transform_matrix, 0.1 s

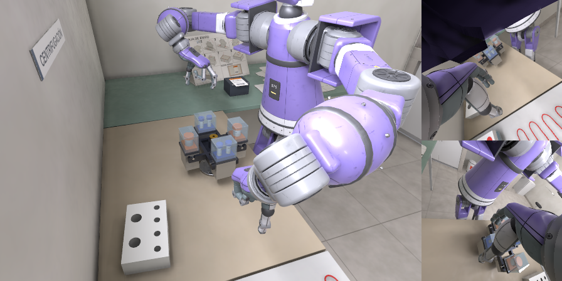R 234 -199 269, 0 1 -100, -62 79 1, 86, tips 15 -4 124, 23 97 125, 6 97 125, -10 40 66. L 467 369 251, 0 0 -100, 34 94 0, 61, tips 15 -9 124, 24 -84 125, 6 -84 126, -10 -40 66. Base. Camera 733 610 657, -46 -68 -56, -83 56 0
right matrix: -0.787 -0.616 -0.002 0.234 -0.616 0.787 0.006 -0.199 -0.002 0.006 -1.000 0.269; gripper: 0.086; thumb: 0.015 -0.004 0.124; index: 0.023 0.097 0.125; middle: 0.006 0.097 0.125; ring: -0.010 0.040 0.066
left matrix: -0.939 0.345 0.001 0.467 0.345 0.939 0.004 0.369 0.001 0.004 -1.000 0.251; gripper: 0.061; thumb: 0.015 -0.009 0.124; index: 0.024 -0.084 0.125; middle: 0.006 -0.084 0.126; ring: -0.010 -0.040 0.066
base: 0.000 0.000 0.000

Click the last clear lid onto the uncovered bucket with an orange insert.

right matrix: -0.798 -0.602 -0.004 0.236 -0.602 0.798 0.002 -0.204 0.002 0.004 -1.000 0.271; middle: 0.006 0.098 0.125
left matrix: -0.939 0.344 0.001 0.467 0.344 0.939 0.004 0.370 0.001 0.005 -1.000 0.251; thumb: 0.015 -0.008 0.124; index: 0.024 -0.085 0.125; ring: -0.010 -0.041 0.065
